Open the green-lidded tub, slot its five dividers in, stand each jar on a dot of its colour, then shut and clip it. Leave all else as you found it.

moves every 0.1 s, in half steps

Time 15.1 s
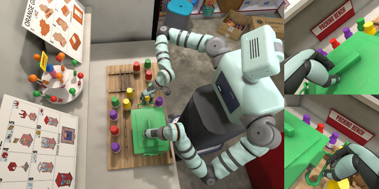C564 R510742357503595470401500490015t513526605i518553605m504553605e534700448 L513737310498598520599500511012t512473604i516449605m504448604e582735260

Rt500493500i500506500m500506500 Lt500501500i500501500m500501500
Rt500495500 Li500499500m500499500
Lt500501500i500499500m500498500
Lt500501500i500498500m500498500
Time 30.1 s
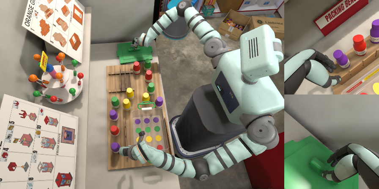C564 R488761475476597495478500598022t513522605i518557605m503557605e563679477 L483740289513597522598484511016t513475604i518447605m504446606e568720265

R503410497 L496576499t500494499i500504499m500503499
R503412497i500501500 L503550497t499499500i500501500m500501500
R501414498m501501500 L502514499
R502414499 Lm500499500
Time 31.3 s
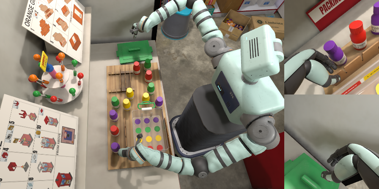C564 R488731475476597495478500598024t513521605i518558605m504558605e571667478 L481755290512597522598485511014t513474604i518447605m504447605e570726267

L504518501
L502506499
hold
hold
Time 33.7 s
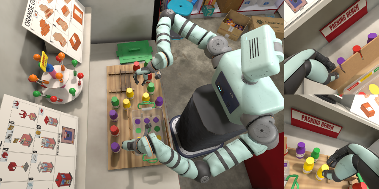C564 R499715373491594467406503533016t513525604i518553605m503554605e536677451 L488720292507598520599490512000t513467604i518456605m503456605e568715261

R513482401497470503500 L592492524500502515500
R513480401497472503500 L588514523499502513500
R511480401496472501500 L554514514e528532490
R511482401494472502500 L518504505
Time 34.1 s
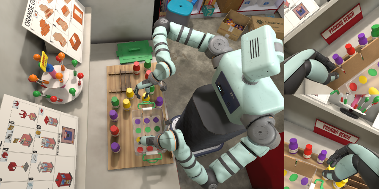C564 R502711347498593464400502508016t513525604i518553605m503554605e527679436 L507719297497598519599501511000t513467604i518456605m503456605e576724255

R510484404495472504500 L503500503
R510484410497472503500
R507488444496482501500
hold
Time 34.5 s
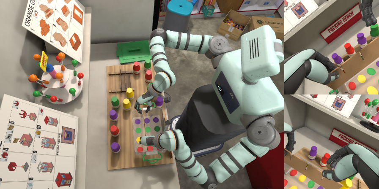C564 R504709329504592462401500490016t513525604i518553605m503554605e524681422 L507720297498598520599500511000t513467604i518456605m503456605e576724255

R503496503
hold
hold
hold
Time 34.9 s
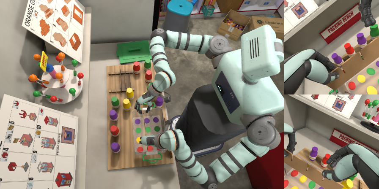C564 R504709329504592461401500489016t513525604i518553605m503554605e524681422 L507720297498598520599500511000t513467604i518456605m503456605e576724255

hold
R501498502
hold
hold
hold
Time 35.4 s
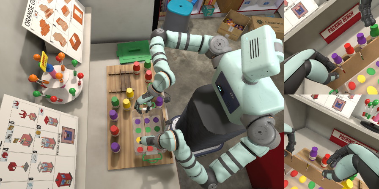C564 R503709329504592461401500490016t513525604i518553605m503554605e524681423 L507720297498598520599500511000t513467604i518456605m503456605e576724255

R504524493494500500500 L501504504493500506500
R504550486487500499500 L501508504489502512500
R503552489489502499500 L501504504
R503540495
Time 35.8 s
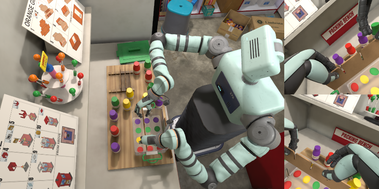C564 R504717327505589456400500490016t513525604i518553605m503554605e524689423 L507721297493599515599505510000t513467604i518456605m503456605e577726256

R504532499498500501500
R504528501
R504514501
R502502501
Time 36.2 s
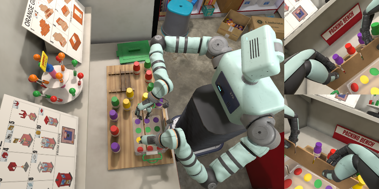C564 R504723327504589455400500490016t513525604i518553605m503554605e524693423 L507721297493599515599505510000t513467604i518456605m503456605e577726256

hold
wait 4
R504496499 L503498503
hold
hold
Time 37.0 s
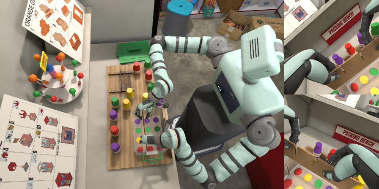C564 R504723326504589455400500490016t513525604i518553605m503554605e524693423 L507722298493599515599505510000t513467604i518456605m503456605e577726256

hold
Rt500505500i500496500m500496500
hold
Rt500505500i500496500m500495500
Rt500505500i500496500m500495500
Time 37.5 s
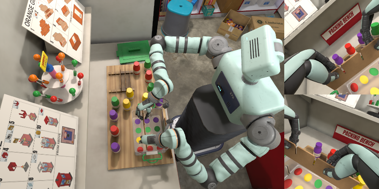C564 R504723326504589455400500490007t513530605i518549605m503550605e524693423 L507722298493599515599505510000t513467604i518456605m503456605e577726256

Rt500504500i500496500m500495500
Rt500505500i500496500m500495500
Rt500505500i500495500m500495500
Rt500501500m500499500
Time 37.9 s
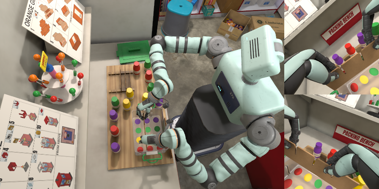C564 R504723326504589455400500490000t513533605i518545606m503545606e524693423 L507722298493599515599505510000t512467604i518456605m503455605e577726256

Rt500505498i500497499m500499499
Rt501511495i500495497m500498497
Rt501514494i499494496m500496497
Rt501512495
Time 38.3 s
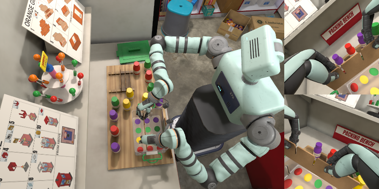C564 R504723326504589455400500490000t513534604i518545605m503546605e524693423 L507722298493599515599505510000t513467604i518456605m503455605e577726256

R502504501i499492497 L502504499
R503516503t501511496 L502516499498502501500
R503520503 L503520503501502502500
R502514506 L504516505502500501500
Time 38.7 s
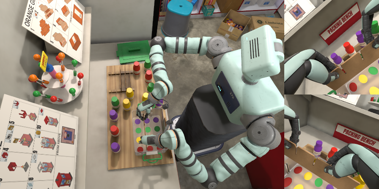C564 R504727327505589455400500490000t513534604i517545605m503545605e524696423 L507726298493599515599506509000t513467604i518456605m503455605e579728257

R502510506504500501500 L502514501504500501500
R504510499509500502500 L503518497509500502500
R503514495511500501500 L504526493509500502500
R503522495 L502530493506500500500
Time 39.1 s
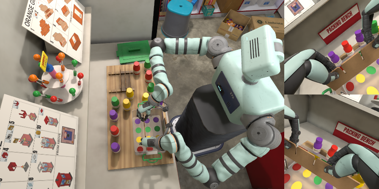C564 R504731326504592460400500490000t513534604i517545605m503545605e524696421 L507731298492598521599506509000t513467604i518456605m503455605e583733257

R501530498504502501500 L501532496
R502534499 L502534499
R502526501 L502528501
hold
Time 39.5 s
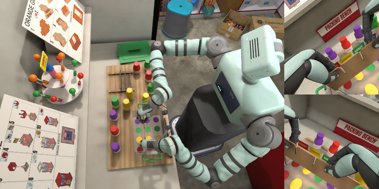C564 R504737326504592461400500491000t513534604i517545605m503545605e525700420 L507738297492597521599506509000t513467604i518456605m503455605e586737257

R502500501
L504496499
hold
R502496501499498502500 L502498501501498502500
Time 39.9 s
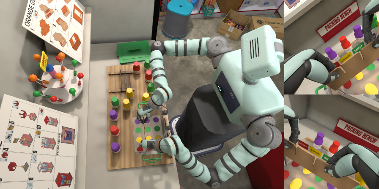C564 R504738326503592461400500491000t513534604i517545605m503545605e525701420 L507738297492597521599506509000t513467604i518456605m503455605e587737257

R501498502497498505500 L502498501500498506500
R501498502499498504500
hold
R502502501501500502500 L502500501
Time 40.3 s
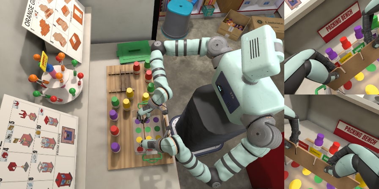C564 R504738326502592461401497489000t513534604i517545605m503545605e525701421 L507738297490597521599508510000t513467604i518456605m503455605e588738257

R501508502 L502506501
R501512502 L502512499
R502512501 L502514499t500490496m500503499
R502508501 L502508501
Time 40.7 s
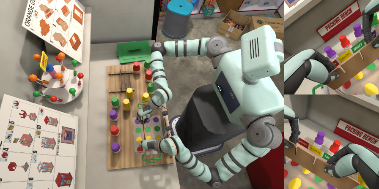C564 R504741326501592461401497490000t513534604i517545605m503545605e525703421 L507741297490597521599508510000t513467604i518456605m503455605e589739258

R502502501
L502498499
hold
hold
R502522501 L502522499
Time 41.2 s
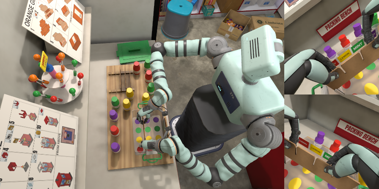C564 R504742326501592461401497490000t513534604i517545605m503545605e526704421 L507742297490597521599508510000t513467603i518456605m503455605e589740258

R502548501 L502548499
R501556502 L501554502
R501552502 L501550502
R503540503e506518498 L502540501
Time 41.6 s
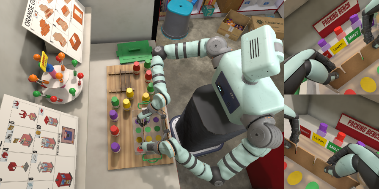C564 R504753326501592461401497489000t513534604i517545605m503545605e528711421 L506754297490597521599508510000t512467603i518456605m503455605e594744259

R503526503 L504526499
R502512501 L502512499
hold
hold
Rt500506498i500496498m500498499 Lt500495499i500504499m500502499
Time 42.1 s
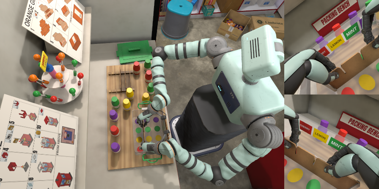C564 R504757326501592461401497489000t513534604i517545605m503545605e528712421 L507757297490597521599508510000t512467603i518456605m503455605e596745260

R501498502499500498500t500499500i500499500m500499500 Lt500501500i500501500m500501500
Ri500501500m500501500 Li500499500m500499500
Rt500498500i500502500m500502500 L502498499500498500500t500501500i500498500m500498500
Rt500498500i500502500m500503500 Lt500502500i500497500m500497500
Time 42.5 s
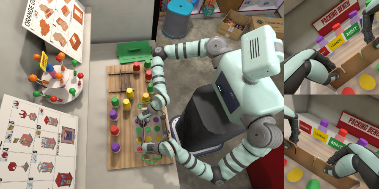C564 R504757326502592461401497489001t513532604i518546605m503546605e528712421 L507758297490597521599508510001t513468604i518455605m503455605e596746260

R502490499501500502500t500498500i500503500m500503500 L502492501500500500500t500503500i500497500m500497500
R504456501500500508500t500493500i500507500m500506500 L502462501t500504500i500496500m500496500
R506418500498500515500m500506500 L502430501i500496500m500495500e471482500
R510404499497498520500 L502418501i500496500
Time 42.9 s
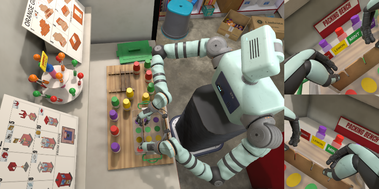C564 R504751326498592461401493490011t513528604i518551605m503551605e527709421 L507752297490597521599508511008t512472604i518451605m503451605e593744259

R518408499498498521500 L501418502t500501500
R548436493497500526500 L501418502
R577466484496500530500e498512465 L502424501t500501501
R593486482498498530500 L502452499500502500500
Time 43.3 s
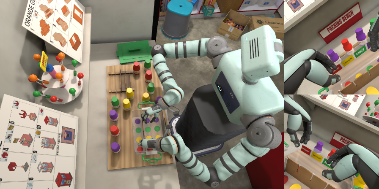C564 R511735325481589458404475489017t513525604i518554605m503554605e526706417 L507735297490597521599508511012t512473604i518448605m503448605e585736258

R598496480498498528500e521568444 L502482499
R598500480496498528500e546610441
R595504481496498530500e565624444
R579528486496500530500e569604464
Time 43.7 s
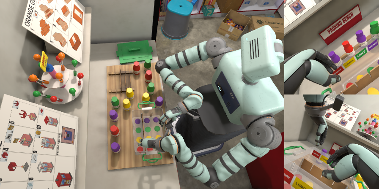C564 R534734320461580455414451489017t513525604i518554605m503554605e535728405 L507731297490597521599508510013t512474605i518448605m503448605e584735257

R562556491498500528500e554568485
R536578496498500523500e533538505
R512584499497498520500e519524515
R502554501499498511500e507510510
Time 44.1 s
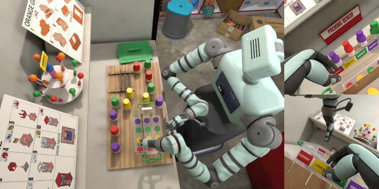C564 R542749318446570453424435490017t513525604i518554605m503554605e544739404 L507731297490597521599508510013t512474605i518448605m503448605e584735258

hold
R501498502500500500500
hold
R501500502
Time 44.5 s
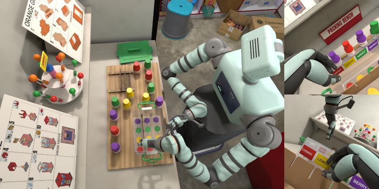C564 R542752318445570453425434490017t513525604i518554605m503554605e544739405 L507731297490597521599508510013t512474605i518448605m503448605e584735258

R494518502
R487536499
R492532500e505508509
R498520501m501502501e509510510
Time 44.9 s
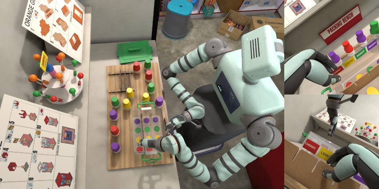C564 R540758318445570453425434490016t513525604i518554605m503553604e545740406 L507731297490597521599508510013t512474605i518448605m503448605e584735258

Re504504505
R501500502
hold
hold
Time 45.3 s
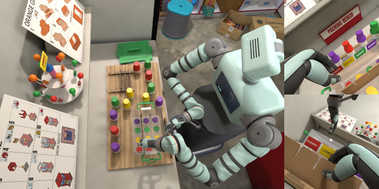C564 R540759318445570453425434490017t513525604i518554605m504555605e546741406 L507731297490597521599508510013t512474605i518448605m503448605e584735258

Rt500502500i500497500m499498500 Lt500501500i500499500m500499500
Rt500504500i500495500m499495500
Rt500504500i500495500
Rt499504500i500495500m500495500
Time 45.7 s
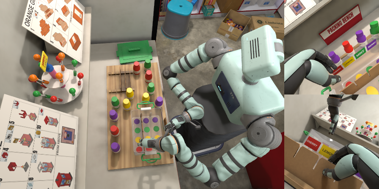C564 R540759318446570453425435490009t513528604i518550605m503550605e546741406 L507731297490597521599508510015t512474605i518447605m503447605e584735258

Rt499504500i500495500m500495500
Rt500504500i500495500m500495500
Rt500504500i500494500m500495500
Rt500501500i500497500m500499500
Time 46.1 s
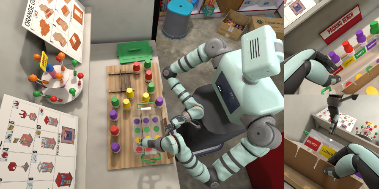C564 R540759318446570453425435490002t513531605i518545606m503545606e546741406 L507731297490597521599508510015t512475605i518447605m503447605e584735258

Rt501505498i500496498m500499499
Rt501510496i499494496m501499498
Rt501514494i499494496m501498498 L505492503
R504494501501500487500t501513495 L521468500499500496500
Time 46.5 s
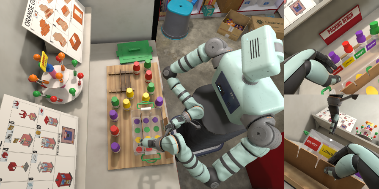C564 R540759318447571453424436490000t513533604i517545605m504544604e546741406 L508730297490597521599508510015t512475605i518447605m503447605e584735257

R509490502502500472500t501512496i500492497m500497499 L537442498498498494500
R511490503505500465500t501510497m500496499 L544430500498498494500
R509490504505500465500 L546428499498500492500
R509490504505498465500e502502501 L545428498499500490500
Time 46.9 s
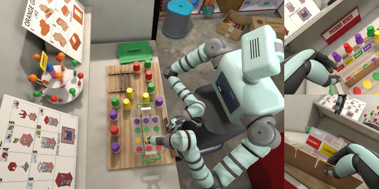C564 R542758318464582456412455488000t512533604i519543605m504544605e548743408 L516717297494598520599504510015t512475605i518447605m503447605e581724251

R509490502505498465500e502502499 L541434499500500492500
R509490502505500467500e508508498 L527460501
R509492504505500467500e511510495 L511484501
R509490504505500465500e512510492
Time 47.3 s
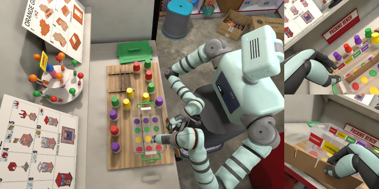C564 R545757319491591459402484486000t512533604i519543605m504544605e549745407 L521709296497598520599500510015t512475605i518447605m503447605e580714245

R509486502503500468500e514510490 L501496502499500498500
R507474502504500476500e512506482 L502496501
R505456503502502487500e509504474
R502430501501502496500t502512496m500495498e511504459
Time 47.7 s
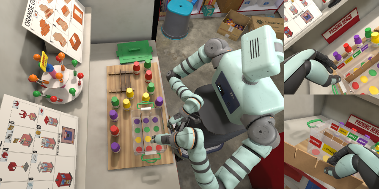C564 R546749319505592461401500487000t512533604i519543605m504544605e552747403 L521709296498598520599500510015t512475605i518447605m503447605e580714245

R500412500e519504443
R496418501500500500500e524504439
R493432504e522500446
R494436502499500502500e441446482
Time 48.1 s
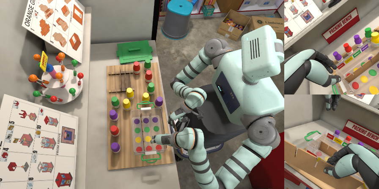C564 R545733319506592461401501486000t513533604i519543605m504544605e558748391 L522709296498598520599500510015t512475605i518447605m503447605e579714245

R483428505501500502500e359372523
R461420515502502499500e361344538
R438432522500504500500e418392540
R421458522500504500500e463450546
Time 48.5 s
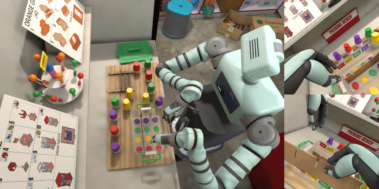C564 R534719322505592461401500488000t513533604i519543605m504544605e532721397 L521709296498598520599500510015t512475605i518447605m503447605e579714245

R413486525500504500500e487490549
R415508524498504501500e508524541
R440512517e513530523
R476504509
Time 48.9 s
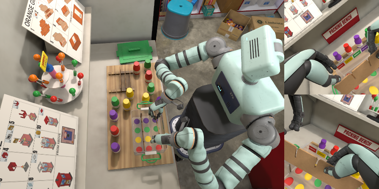C564 R518720326504592461401500490000t513533604i519543605m504544605e532722405 L521709296498598520599500511015t512475605i518447605m503447605e580714245

R499500502
hold
hold
hold
hold
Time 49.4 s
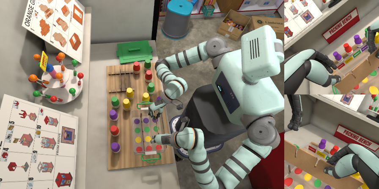C564 R519720326504592461401500490000t513533604i519543605m504544605e532723406 L521709296498598520599500510015t512475605i518447605m503447605e579714245

Rt503512496m500495497 L499496504
hold
hold
R504502499504504507500 L504518505505500503500
